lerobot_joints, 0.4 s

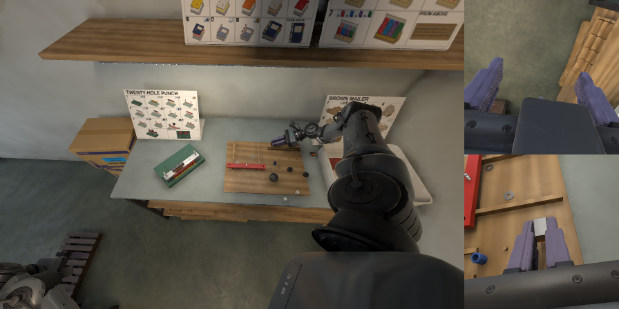R joints 40 79 -133 54 67 34 -77, 307 -649 71, 69 43 -57, 53 -85 0, 15. L joints 34 6 -3 74 21 -110 15, 604 303 151, 0 0 -100, 58 -82 0, 94. Torso joints 572. Base. Camera 200 -57 811, 30 -44 -85, -82 -57 0
{"right_j1.pos": 40.3, "right_j2.pos": 79.2, "right_j3.pos": -133.2, "right_j4.pos": 54.0, "right_j5.pos": 67.4, "right_j6.pos": 33.7, "right_j7.pos": -77.3, "right_grip.pos": 16, "left_j1.pos": 34.4, "left_j2.pos": 6.2, "left_j3.pos": -3.4, "left_j4.pos": 74.1, "left_j5.pos": 21.1, "left_j6.pos": -109.6, "left_j7.pos": 14.5, "left_grip.pos": 100, "t1.pos": 572.3, "forward.pos": 0.0, "left.pos": 0.0, "turn_left.pos": 0.0}

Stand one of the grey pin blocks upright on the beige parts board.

{"right_j1.pos": 38.8, "right_j2.pos": 78.4, "right_j3.pos": -132.4, "right_j4.pos": 52.8, "right_j5.pos": 68.2, "right_j6.pos": 33.2, "right_j7.pos": -76.5, "right_grip.pos": 0, "left_j1.pos": 34.4, "left_j2.pos": 6.2, "left_j3.pos": -3.4, "left_j4.pos": 74.1, "left_j5.pos": 21.1, "left_j6.pos": -109.6, "left_j7.pos": 14.5, "left_grip.pos": 100, "t1.pos": 572.3, "forward.pos": 0.0, "left.pos": 0.0, "turn_left.pos": 0.0}
